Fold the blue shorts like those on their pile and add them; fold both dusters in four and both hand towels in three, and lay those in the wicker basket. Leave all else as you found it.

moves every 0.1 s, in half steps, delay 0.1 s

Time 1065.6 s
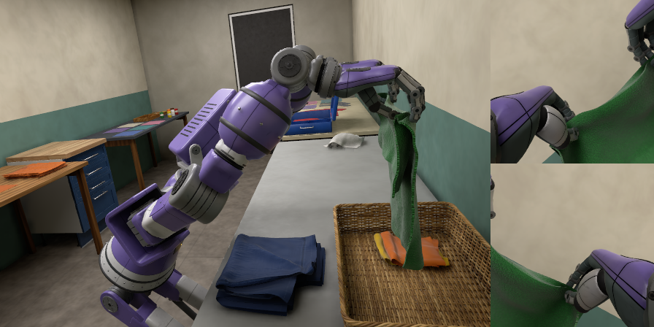C517 R571534403556582488578443475002t517543622i522562626m504560625r488555622e473561408 L581534452556582489423556530001t516456622i521440625m504441624r488444621e517552524

B503495499
hold
hold
hold
hold
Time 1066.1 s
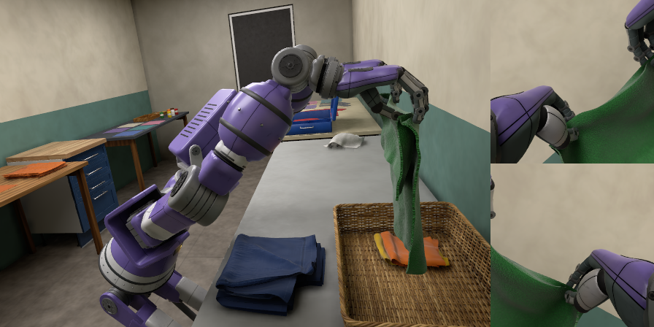C517 R571533402556582488578443475002t517543622i522562626m504560625r488555622e473561406 L581533450556582488423557530001t516456622i521440625m504441624r488444621e518552521

hold
hold
hold
hold
hold
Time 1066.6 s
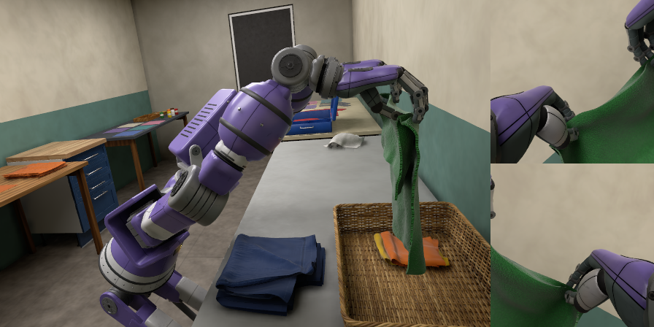C517 R571534402556582488578443475002t517543622i522562626m504560625r488555622e473561406 L582534450556582488423557530001t516456622i521440625m504441624r488444621e518552521

hold
hold
hold
hold
hold
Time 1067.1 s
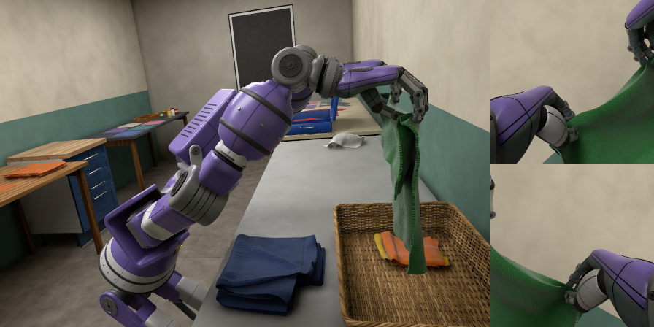C517 R572534401556582488578443475002t517543622i522562626m504560625r488555622e473561406 L582534450556582488423557530001t516456622i521440625m504441624r488444621e518552521

hold
hold
hold
hold
hold
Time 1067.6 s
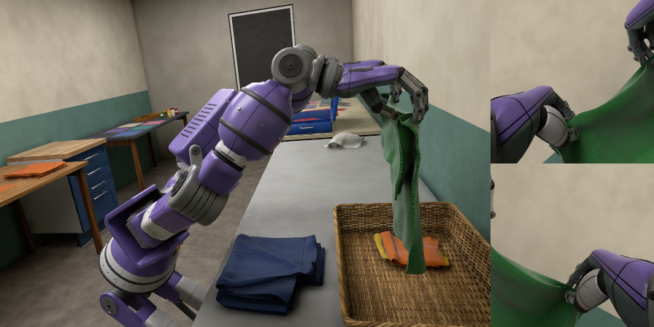C517 R572534401556582488578443475002t517543622i522562626m504560625r488555622e473561406 L582534450556582488423557530001t516456622i521440625m504441624r488444621e518552521

hold
hold
hold
R503502499 L503502499
R505504498 L505504498
R508510497 L508510497
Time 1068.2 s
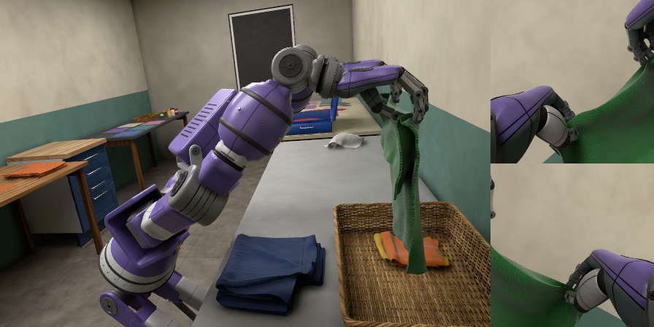C517 R572534401556582488578443475002t517543622i522562626m504560625r488555622e473562406 L582534450556582488423556530001t516456622i521440625m504441624r488444621e518552521

R512514497 L511514494
R518520495 L516520494
R521524492 L521524492
R522526490 L523526493
R521526492502500501500 L521526492499500502500
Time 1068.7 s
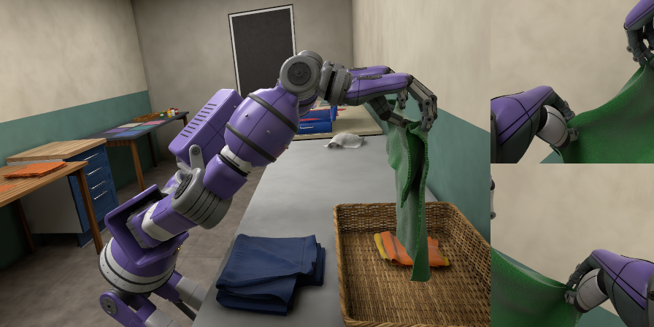C517 R576539400556582488578443475002t517543622i522562626m504560625r488555622e475564406 L586539448556582489423556530001t516456622i521440625m504441624r488444621e520555520

R520528494 L520526494
R522528495 L520528494
R522528495 L520528494
R522528495499498502500 L520528494
R520528494 L520528496502500501500
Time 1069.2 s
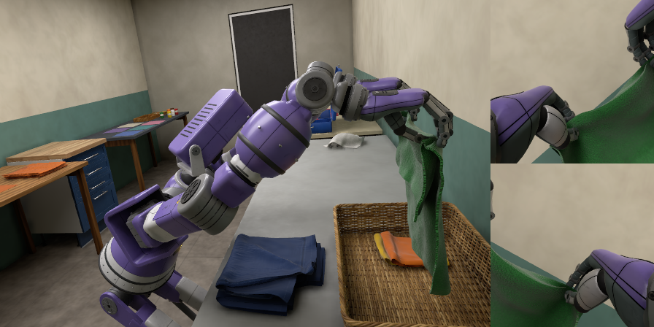C517 R582546398555583489579444474002t517543622i522562626m504560625r488555622e478567406 L591546446555583488423556530001t516456622i521440625m504441624r488444621e522559520

R520528496 L520530496501500503500
R518530495 L520530496
R518528495501500503500 L520530496
R518530495 L520530496
R519530498 L517528497501500503500
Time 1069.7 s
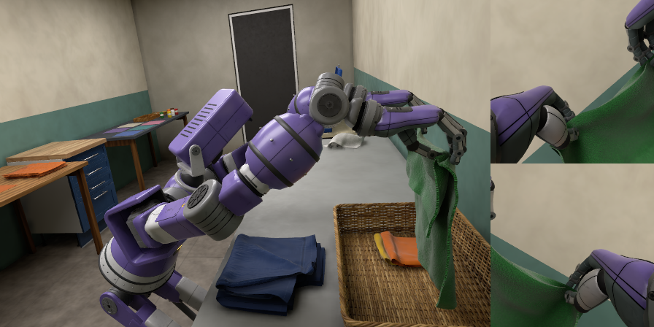C517 R586553397554583489580445475003t517543622i522562626m504560625r488555622e480570407 L596553445554583489422555530001t516456622i521440625m504441624r488444621e524563519

R517532497 L517532497
R517530497499500502500 L515530496
R515530496 L515530496
R514530498501500503500 L515530496499500502500
R512528497 L512526497
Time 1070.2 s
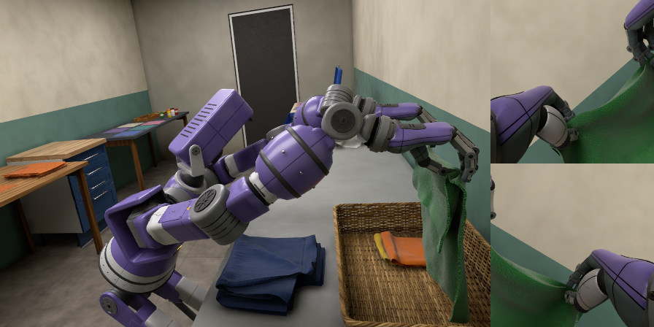C517 R591562396553584489581446475003t518543622i522562626m504560625r488555622e482574407 L601562444553584489421554531001t516457622i521440625m504441624r488444621e526568518

R510522498 L510522498
R506512501 L506514501e502498501
R503506499 L504506500502500501500e497496497
L502502501e499498497
R500498500
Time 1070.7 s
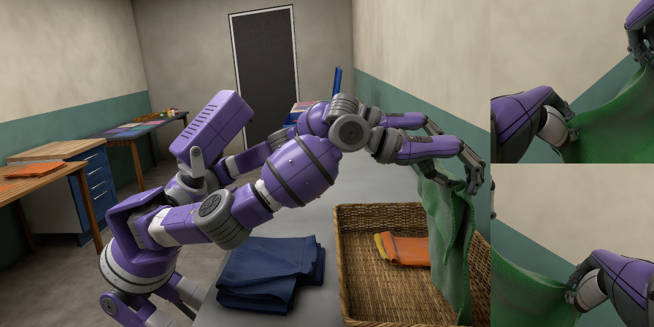C517 R593566396552585490581447475003t517543622i522562626m504560625r488555622e483576407 L603566444552585489421553531001t516457622i521440625m504441624r488444621e526569518

R500504500m500494498
hold
hold
Rt500513495
hold
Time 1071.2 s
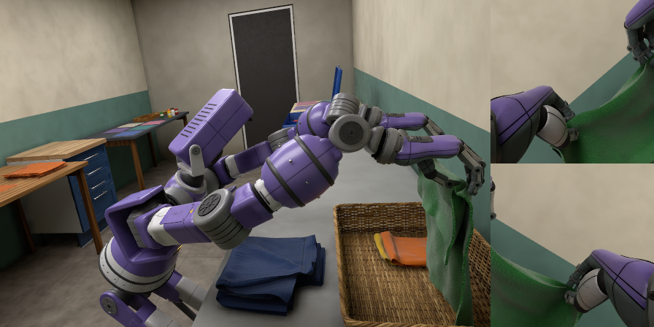C517 R593566396552585490581447475002t517543622i522562626m504560625r488555622e483576407 L603566444552585490421552531001t516457622i521440625m504441624r488444621e527569518

hold
hold
hold
hold
hold
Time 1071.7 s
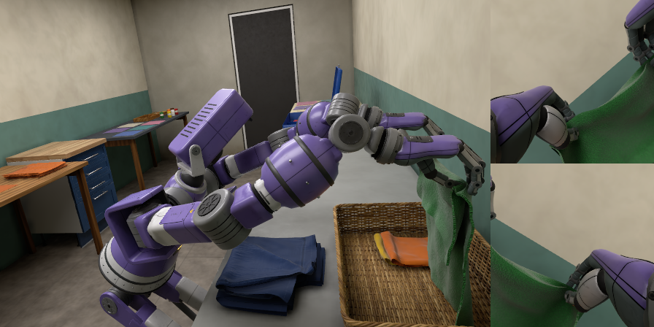C517 R593566396552585490581447475002t517543622i522562626m504560625r488555622e483576407 L603566444552585490421552531001t516457622i521440625m504441624r488444621e527569518

hold
hold
hold
hold
hold
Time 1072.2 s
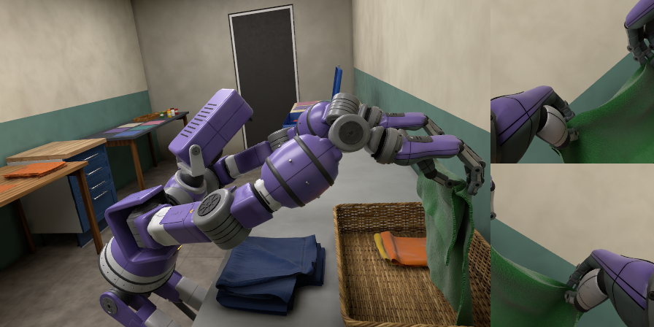C517 R593566396552585490581447475002t517543622i522562626m504560625r488555622e483576407 L603566444552585490421552531001t516457622i521440625m504441624r488444621e527569518

hold
hold
hold
hold
hold
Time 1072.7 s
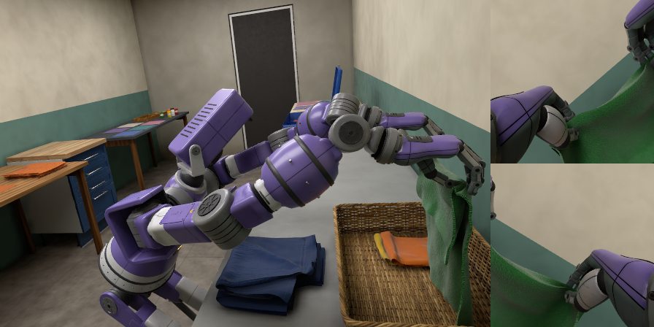C517 R593566396552585490581447475002t517543622i522562626m504560625r488555622e483576407 L603566444552585490421552531001t516457622i521440625m504441624r488444621e527569518

hold
R503500499 L503498499
R507500499501502498500 L507500499499500497500
R514502498500502496500 L512500497
R519504498498502495500 L519502498500502496500
R522508495499500493500 L522502495500502491500
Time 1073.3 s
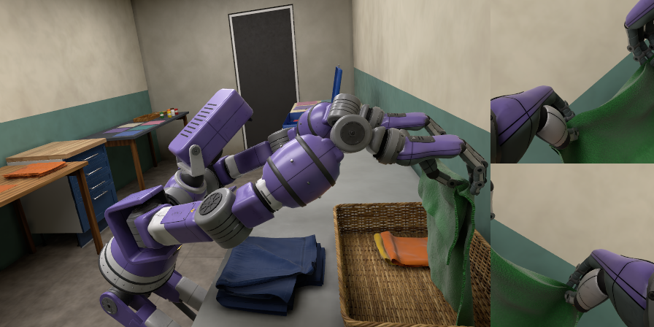C517 R595566396553584489580446474002t517543622i522562626m504560625r488555622e484576408 L604566444553584489421553530001t516457622i521440625m504441624r488444621e526569517

R524508496500500491500 L524506496499502488500
R522510495499502488500 L521508497499502488500
R519512498499504488500 L519510498501504489500
R512514497499502488500 L514510498500504491500
R511514496500502491500 L510510498498502490500
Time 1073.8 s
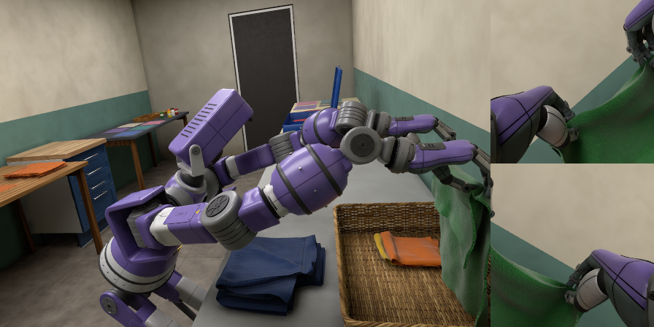C517 R600569395559579488575440474002t517544622i522562626m504560625r488555622e486579410 L610568443560579488427560532001t516456622i521440625m504441624r488444621e527572517

R505516498501502494500 L505512498499502493500
R500518500 L502514501
R496520500 L497516501
R493522501501500503500 L493520501501500503500
R490520502500500504500 L490518502502500505500
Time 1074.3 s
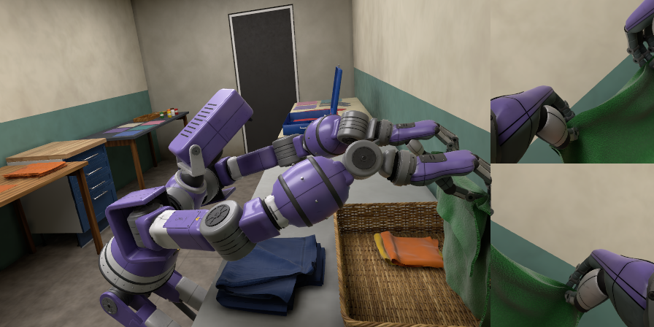C517 R602573394563577487572436473002t517544622i522562626m504560625r488555622e485583407 L611571442563576487430564533001t516456622i521440625m504441624r488444621e530575520

R488514503499500506500 L488514503501498507500
R483508503501498507500 L483508503501498507500
R481506502500498509500 L480506504498498508500
R478504505500498509500 L480504504498498508500
R477504507500498509500 L478504505500496509500
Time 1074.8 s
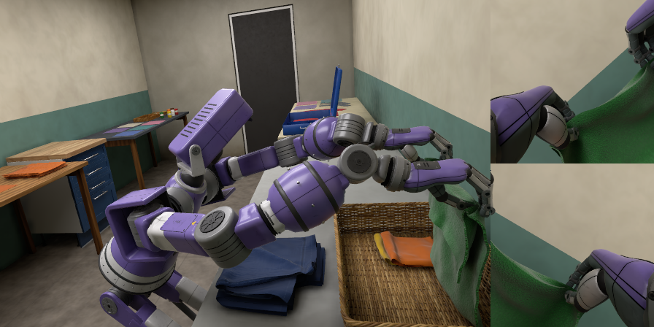C517 R598577395558580488576441473002t517544622i522562626m504560625r488555622e483584404 L608574443559580488426559533001t516456622i521440625m504441624r488444621e531576522

R476502504501498507500 L475502506500496509500e499490511
R476502504501498507500 L475502506500498509500
R476504504500498509500 L476504504500498509500r500501500
R478506505500496509500 L477508503500498509500t502487495
R480506506500496509500 L480506504501498507500i499512496
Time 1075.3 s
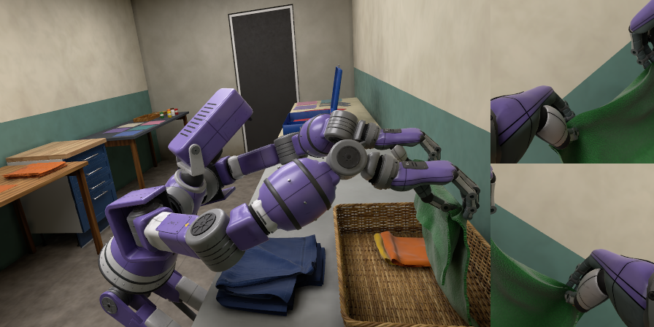C517 R591578396553584489580446474003t517543622i522562626m504560625r488555622e479583400 L601576445553584489421553530001t516457622i521440625m504441624r488444621e531575524

R480506504500496509500t500514494 L480508504501498507500
R480506504498496508500i499486495 L480508504500498509500
R480506504499496506500 L480510504500498509500
R480508504501496507500 L480508504501498507500m500505498
R480508504500496509500r500499500 L480510504501500507500
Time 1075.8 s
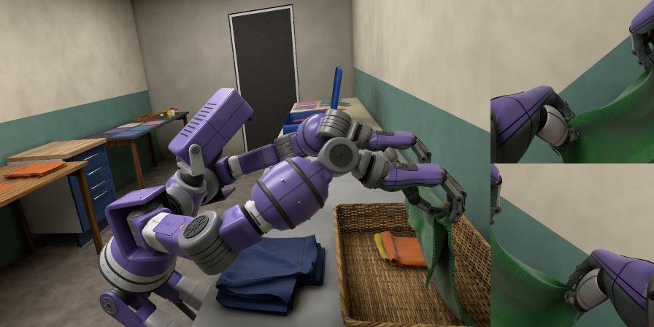C517 R586580398547588490585452477003t517543622i522562626m504560625r488555622e476583398 L596578446547588490417548529001t515457622i521440625m504441624r488445621e532575525

R480508504498496508500 L480510504501498507500
R482508505498496508500 L483512503501498507500
R486508502499496506500 L486510502501498507500
R488506501500496504500 L488508503
R492504503500498504500 L490504502500500504500
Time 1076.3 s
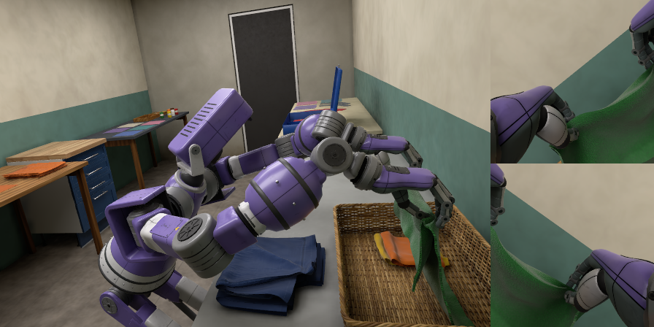C517 R581582399541591491589458481003t518543622i522562626m504560625r488555622e474583396 L591581447541591492414542528001t515457622i521440625m504441624r488445621e532575526

R495502502 L495502502
hold
hold
hold
L500500500
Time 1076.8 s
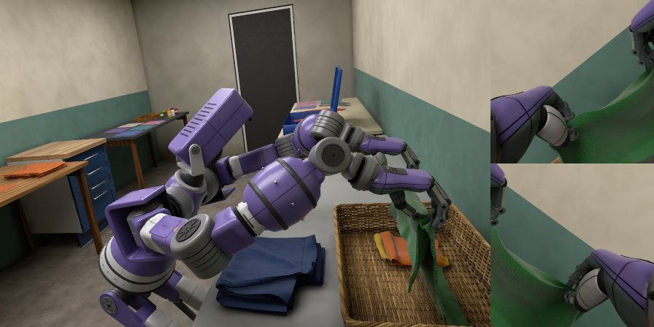C517 R580583399539592491590460481003t518543622i522561626m504560625r488555622e473583396 L589582447540591492413540528001t515457622i521440625m504441624r488445621e532575527

hold
hold
hold
hold
R497502501 L498502499
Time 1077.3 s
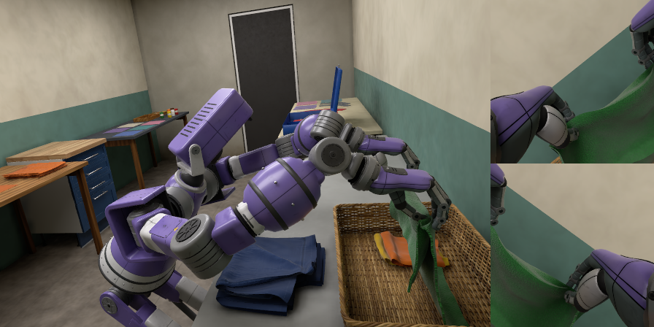C517 R580583399539592491590460481003t518543622i522561626m504560625r488555622e473583396 L589582447540591492413540528001t515457622i521440625m504441624r488445621e532575527

R496504500 L496506500
R493510501501500503500 L493510501501500503500
R490514502503500503500 L490514502500498504500e500496504
R486518502502500505500 L486520502500498504500e502502510
R482522501502500505500 L484524501502500505500t502486494
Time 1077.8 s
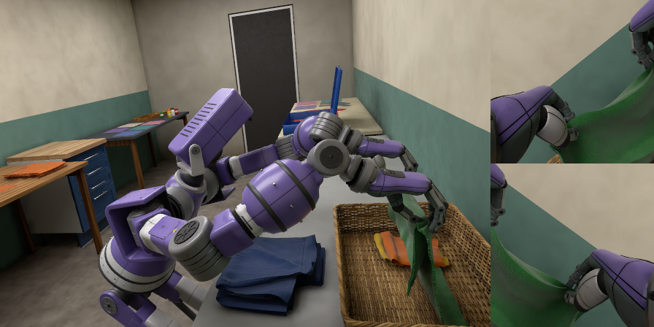C517 R578585399538592492590461481003t518543622i522561626m504560625r488555622e472584395 L588584447538592492412539528001t515457622i521440625m504441624r488445621e532576527

R481524502501500507500 L482528501501500507500
R481528502501500507500 L481530502501500507500
R483526503501500507500 L481530502501500507500i500512496
R483526503504500506500 L483528503501498507500
R481528502504500506500 L483528503501498507500
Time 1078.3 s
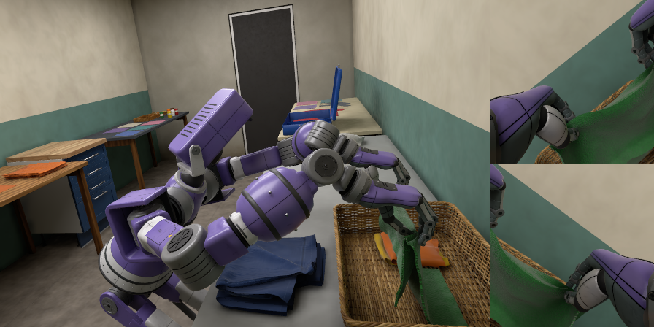C517 R573591400533594493592466480003t518543622i522561626m504560625r488555622e469587392 L583591448533594493410534528001t515457622i521440625m504441624r488445621e534579529

R481528502501500507500 L483528503501500507500r500501500
R483526503501502507500 L483530503503500508500i499512496
R484528506501500507500 L483530503503500508500
R483530503501500507500 L483530503501500507500m500505499
R483530503501500507500 L483530503501500507500
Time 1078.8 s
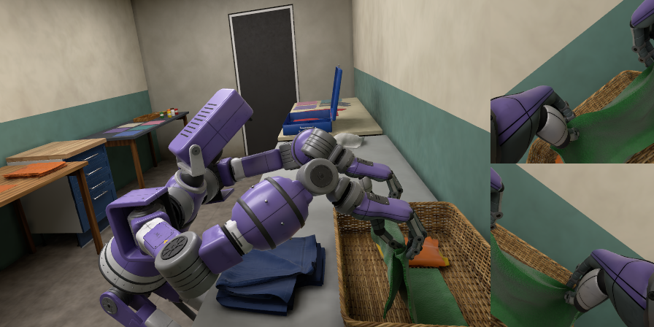C517 R568599401527596495594473480003t517543622i522561626m504559625r488555622e465590389 L578599449527596495408527528001t516457622i522441625m504441624r488446621e535583531

R483528503502500505500 L483530503502500505500e503506508
R485528504502500505500 L485528504502500505500i499513495m500505498
R486530502501500507500 L485528504502500505500t501485494
R486528502501500507500 L486528502501500507500
R488524503502500505500 L488526501r500501500
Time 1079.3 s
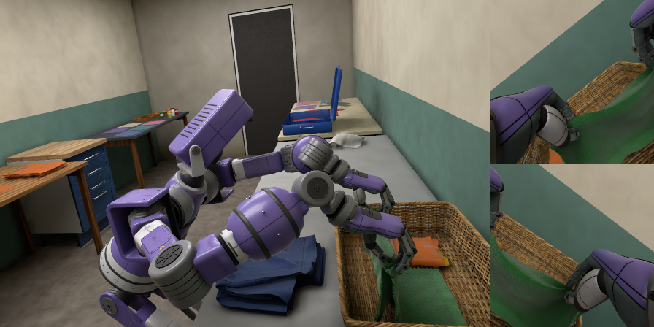C517 R564607401522597496595478479003t517542622i522561625m504559625r488555622e463592388 L574607449522597496407523528001t516457622i522441625m504442625r488446621e536585532

R490520502 L490520502500500504500t501484493
R493514501501500503500 L493514501
R497508501 L497508501501500503500
R500506500 L502506501
R504506500 L504504500
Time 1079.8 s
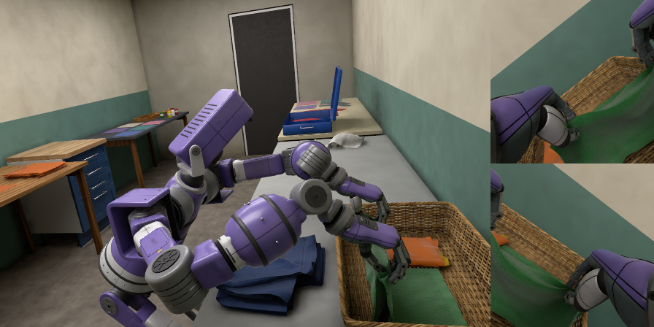C517 R562611402519598497596481479003t517542623i522561625m504559625r488555622e461594387 L572611450519598496406519528001t516457623i522441625m504442625r488447621e536588532

R510506498499500502500 L508506497
R514508498 L512508497
R520512496 L520514496
R522516495 L522516495499500502500
R524518496 L525518494
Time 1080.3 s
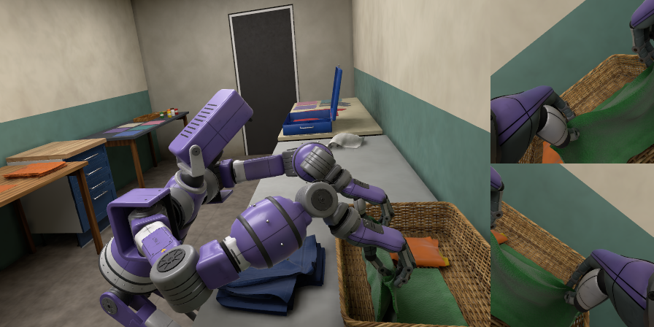C517 R565613401518598496596481479003t517542623i522561625m504559625r488555622e464594388 L575614449519598496406519528001t516457623i522441625m504442625r488447621e536589532

R524518496 L525518494
R525520494501500503500 L524518496
R525520494 L524518496
R524518496 L524518496500500500500
R524518496 L525520494
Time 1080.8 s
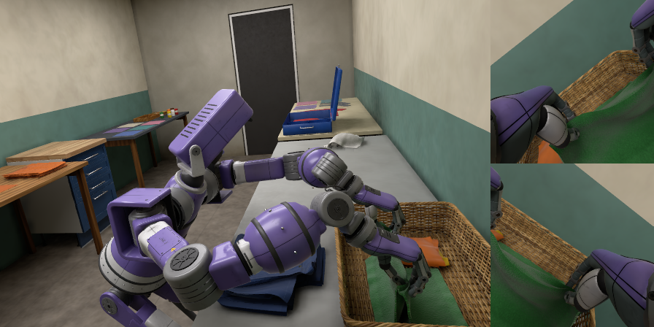C517 R572619400517599497596483479003t517542623i522561625m504559625r488555622e470596391 L582619448518598496406518528001t516457623i522441625m504442625r488447621e536592530

R524518496 L525520494
R524520496 L524520496
R524520496 L524518496500500500500
R522520495 L524518496
R522520495 L522520495e497502492
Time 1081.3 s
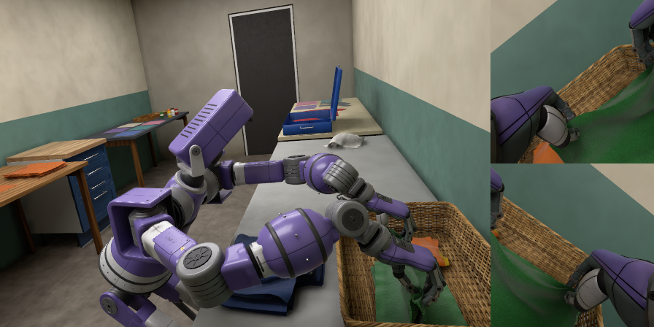C517 R577623399517599497596483479003t517542623i522561625m504559625r488555622e473598394 L587624447517598496406518528001t516457623i522441625m504442625r488447621e536595528

R524520496 L522522495
R524522496 L522520495
R522522495 L521522497
R520522496 L522520495
R521522497 L522520495500502500500
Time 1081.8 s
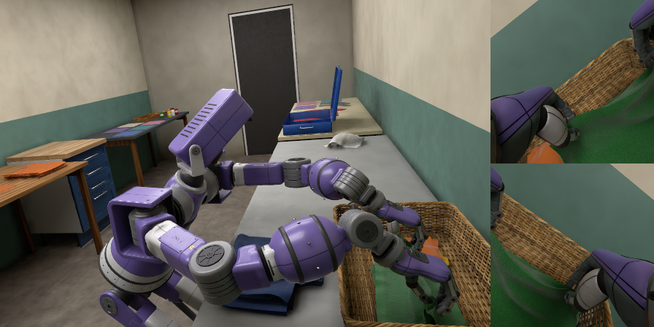C517 R584629398517599497596483479003t517542623i522561625m504559625r488555622e478600398 L593629445517598496406517528001t516457623i522441625m504442625r488447621e535596525

R521522497500502500500 L521522497
R522522495501504498500 L521524497500502500500
R521522497 L520524496500502500500
R518522495500502500500 L518520495501504498500
R517520497500502500500 L517516497
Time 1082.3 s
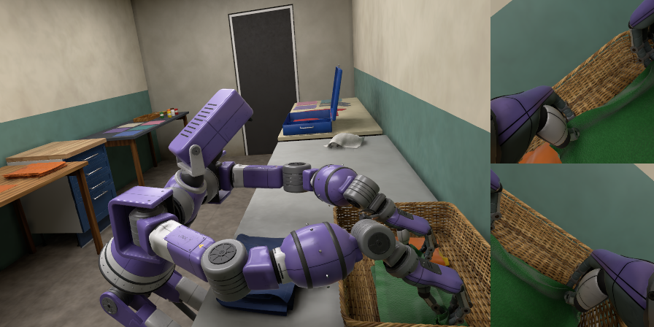C517 R589635396517598497596482477003t517542623i522561625m504559625r488555622e483602402 L599635444517599497406517530001t516457623i522441625m504442625r488447621e534599521

R512516497 L514514498
R509510500500502500500 L510512498
R505504498 L505506498
L503502499
hold
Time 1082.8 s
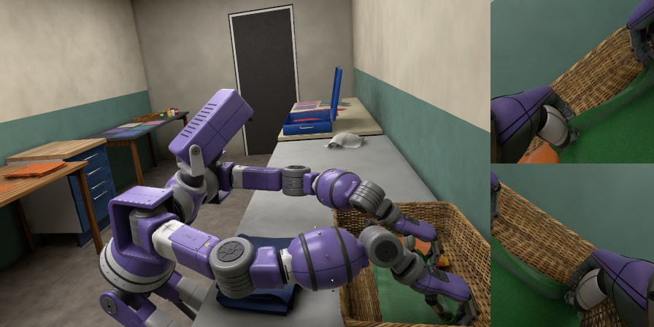C517 R592638396517598497595483475003t517542623i522561625m504559625r488555622e486603406 L602638444517598497407518531001t516457623i522441625m504442625r488447621e533601519

hold
R502502501 L500502500500502500500
R503506499 L502504501
R505510498500502500500 L506510501
R508512497 L509514500
R510516498500502500500 L510516498500502500500
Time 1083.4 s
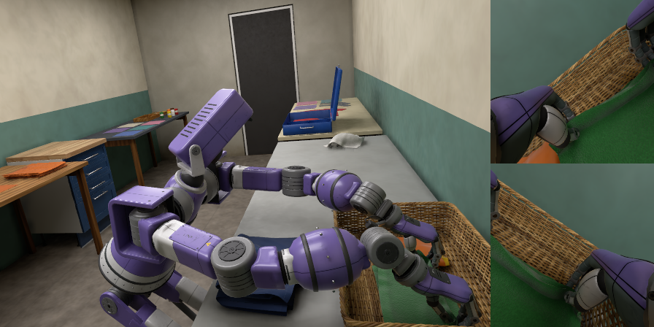C517 R593639396517598497595483475003t517542623i522561625m504559625r488555622e487603407 L603640444517598496407518532001t516457623i522441625m504442625r488447621e533601518

R512518499500504500500 L510516498
R512518499 L510516498500502500500
R510516498 L510514498
R507510499500502500500 L507512499
R505506498 L505508498500502500500
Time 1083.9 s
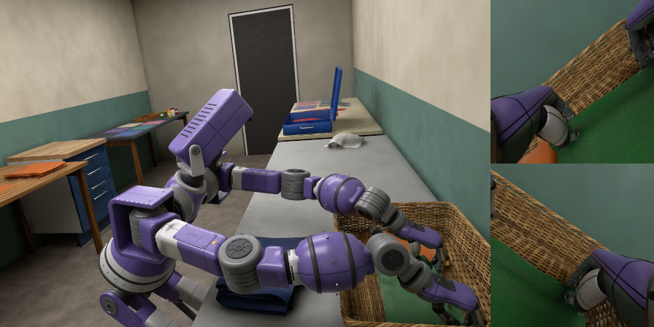C517 R596644395517598496595483473003t517542623i522561625m504559625r488555622e490604411 L605644443517598496407518533000t516457623i522441625m504442625r488447621e532603516

hold
hold
R500502500
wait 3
R503500499t500514494i499488496 Lt501488495i498511496
R504500500501500498500t500513495 L503500499t501490496i498510497m501503499
